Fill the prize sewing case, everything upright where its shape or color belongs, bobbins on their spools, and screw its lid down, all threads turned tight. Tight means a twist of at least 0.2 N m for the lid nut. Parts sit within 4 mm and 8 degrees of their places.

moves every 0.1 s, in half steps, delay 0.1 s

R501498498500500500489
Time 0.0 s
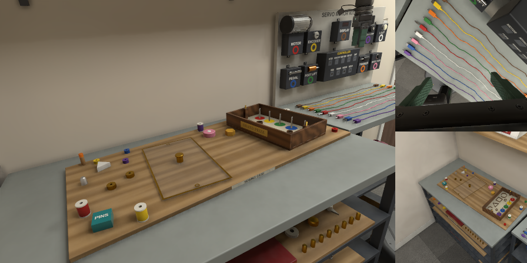C522 R681524536500600500533500594110e729432464

R492504494
R477512488500500500460
R452522481500500500460
R427532472500500500460
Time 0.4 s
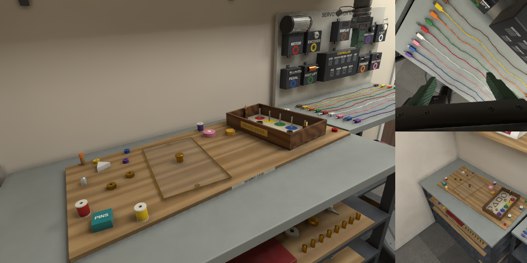C522 R678526535500600500533500594082e728433465

R410542465500500500468
R405546461
R403546460
R400546461
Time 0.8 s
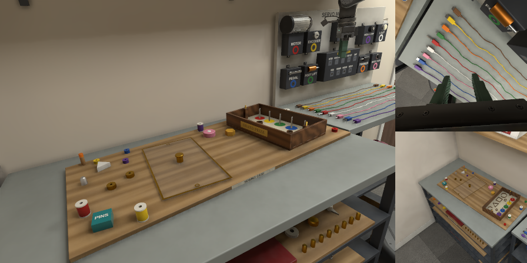C522 R658535528501600500533500594040e717436468

R400546461
R402546462
R402546462
R403546460
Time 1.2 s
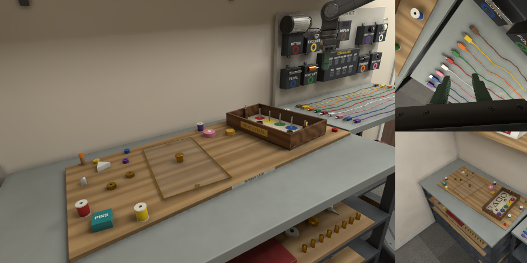C522 R636546520501600500533500594040e702442470

R405546461
R403546463
R402546462
R402546462
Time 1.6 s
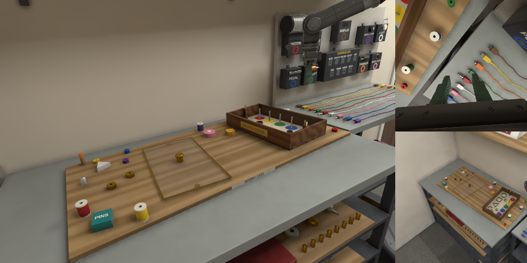C522 R614556512501600500533500594040e685452470

R408546464
R417548468
R441542475
R470534486
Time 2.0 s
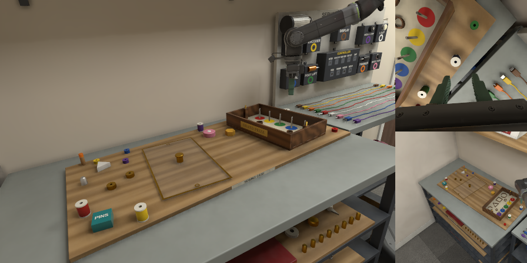C522 R594567505501600500533500594040e670466468

R491520496
hold
hold
hold
hold
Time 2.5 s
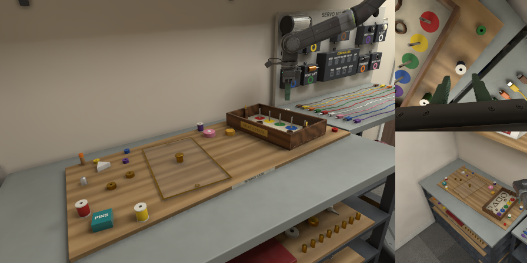C522 R592571504500600500533500594040e666470468

hold
R504498501
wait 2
R501500498
R501512498
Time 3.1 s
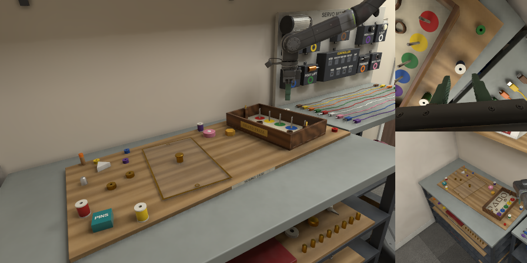C522 R592571504500600500533500594040e666470468

R501530498
R501552498
R501566498
R503558500
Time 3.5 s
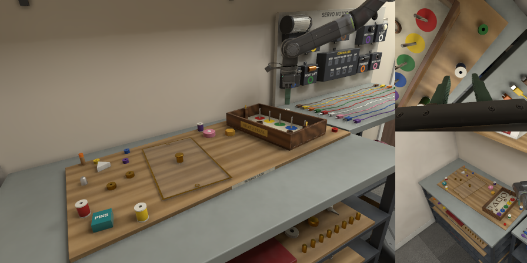C522 R592577504500600500533500594040e664473468

R503540500
R502520501
R503508500
hold
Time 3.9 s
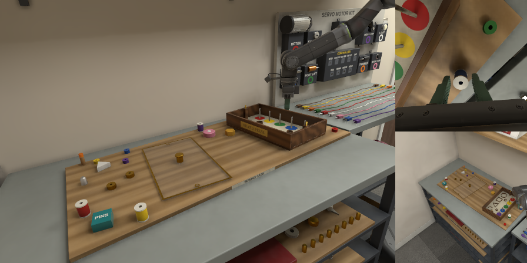C522 R592587504500600500533500594040e661477469

R501498498
R500498500500500500482
hold
hold
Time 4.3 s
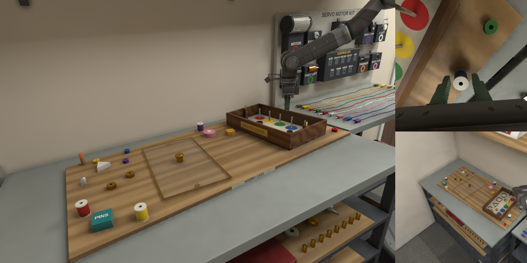C522 R592587504500600500533500594040e661477469

hold
hold
hold
hold
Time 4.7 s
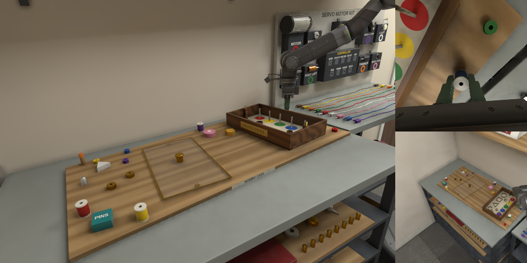C522 R592587504500600500533500594026e661478469

hold
R503482500
R501464498
R500450490
R496446478
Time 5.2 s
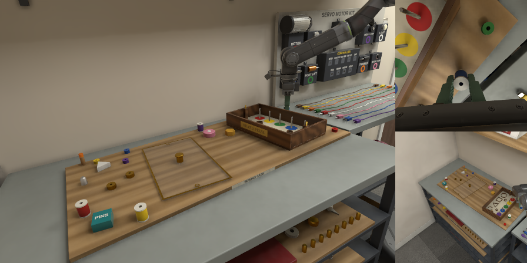C522 R592582504500600500533500594026e662476469

R493446455
R488452435
R484456415
R479462402
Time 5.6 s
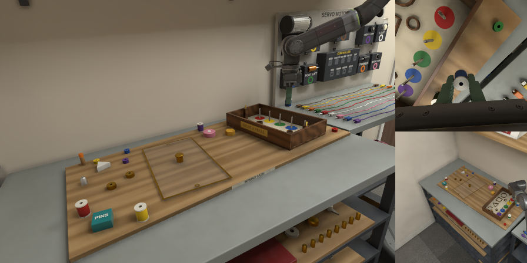C522 R589572493500600500533500594026e665470463

R478464396
R480468397
R482478411
R487488432
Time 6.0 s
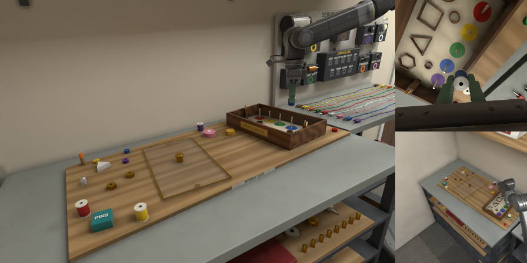C522 R584564471500600500533500594026e666467451

R493504461
R497514483
R501512496
hold
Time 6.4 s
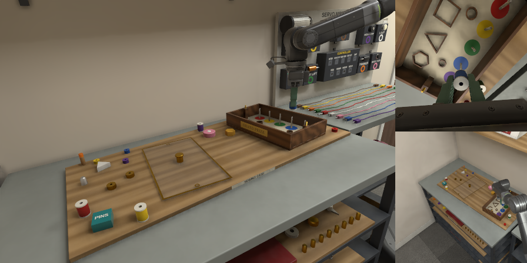C522 R582566463501600500533500594026e665468446

hold
R503498502
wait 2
R502516501
R502534501
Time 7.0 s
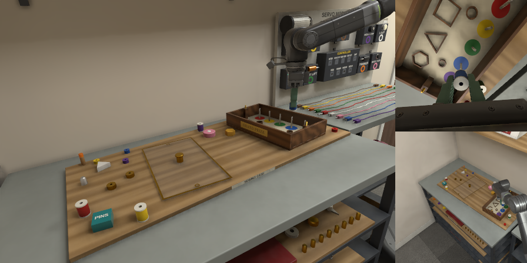C522 R582566463500600500533500594026e664468446

R502538501
R502530501
R503536502
R503546502
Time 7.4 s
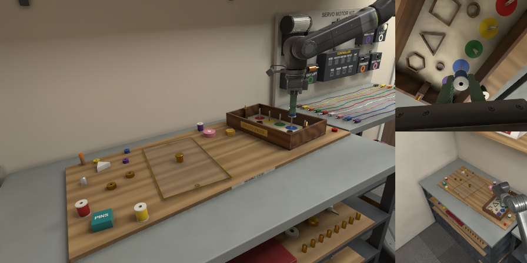C522 R582574463500600500533500594026e662471446

R502546501
R503540500
R503524500
R502510501502500501510
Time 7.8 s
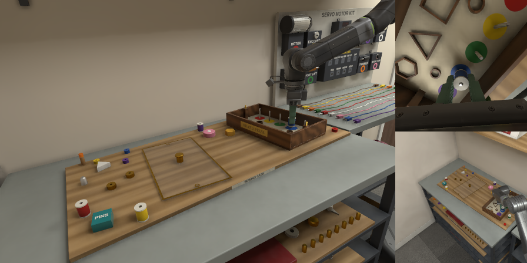C522 R582583463501600500533500594026e659476446

R502502501502500501507
hold
hold
hold
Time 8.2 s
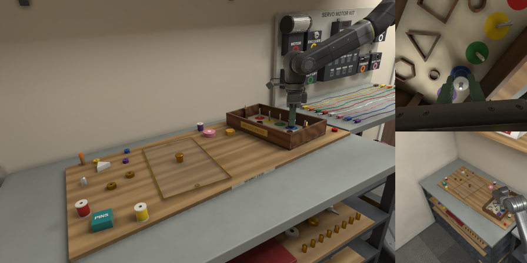C522 R582585463500600501533499594026e658476446

hold
hold
hold
R502482501
R502464501
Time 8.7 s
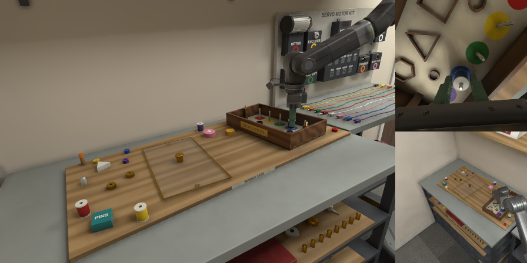C522 R582585463500600501533499594033e658476446

R504446501
R509440501500500500503
R523448506500496500500
R538464512498494499505
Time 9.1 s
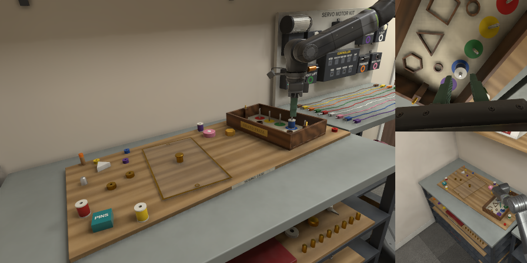C522 R583574463500600501533499594033e662471446

R559482517497490500500
R575496522500488500500
R579508524500488500500
R571518521500488500500
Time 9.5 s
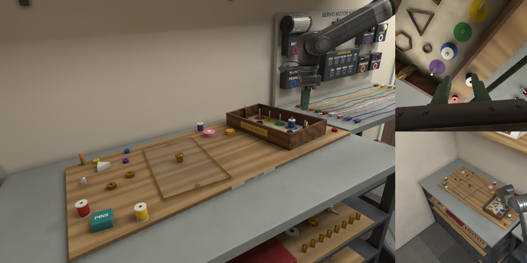C522 R596571467500600500525500597038e670462448

R547524514
R523522506500496500503
hold
hold
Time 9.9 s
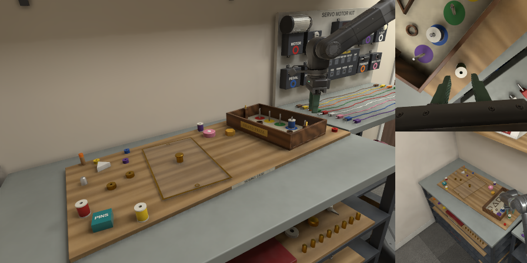C522 R605576470500600500520500598038e674458450

R503498500
hold
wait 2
R500508500
R500520500
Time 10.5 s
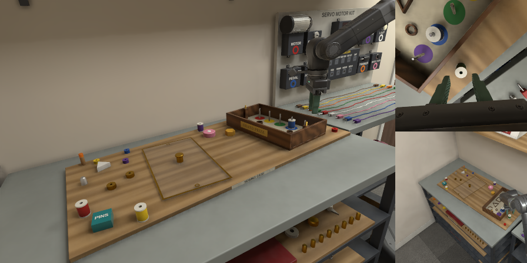C522 R605576470500600500520500598041e674458450

R502536501
R502544501
R502540501
R502526501
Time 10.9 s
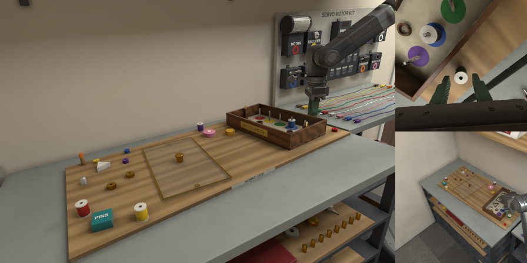C522 R604583470500600500520500598041e670462450

R503514500
R503506500
hold
hold
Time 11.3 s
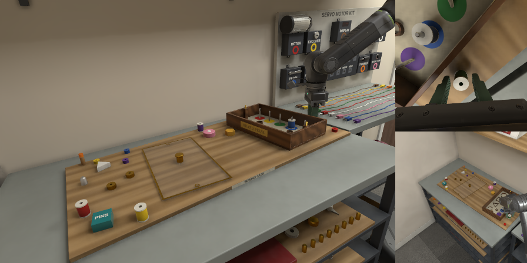C522 R604588470500600500520500598041e668464450

R500498500500500500482
hold
hold
hold
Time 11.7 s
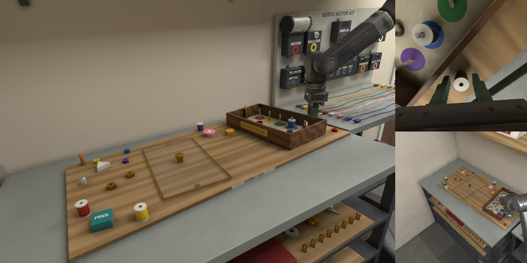C522 R604588470500600500520500598040e668464450

hold
hold
hold
R502498501500500500496
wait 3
R503480500
R503458500
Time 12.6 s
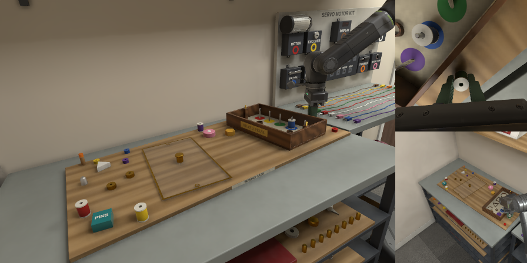C522 R604588470500600500520500598026e668464450

R500436500
R492430501
R471438506
R446452511
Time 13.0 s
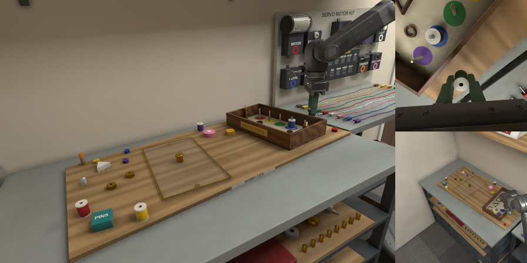C522 R603576470500600500520500598026e673459450

R418466515
R400478517
R402494516
R421506515
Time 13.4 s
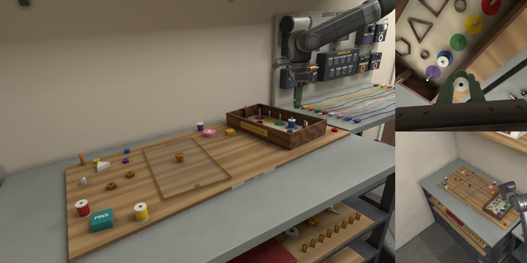C522 R587568473501600500520500598026e666467451

R451516510
R479520505
R496514502
hold
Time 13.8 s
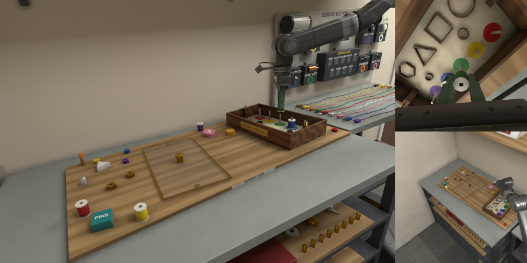C522 R574571475501600500520500598026e658478452

hold
hold
R503506500
R504512501
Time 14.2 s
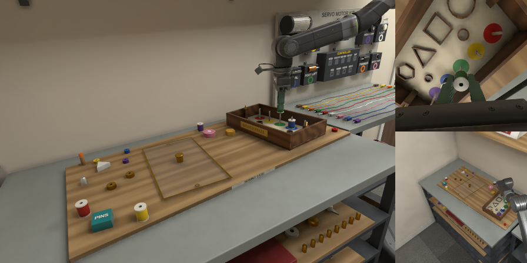C522 R574572475500600500520500598026e657478453

R504518501
R502522501
R502534501
R503542500
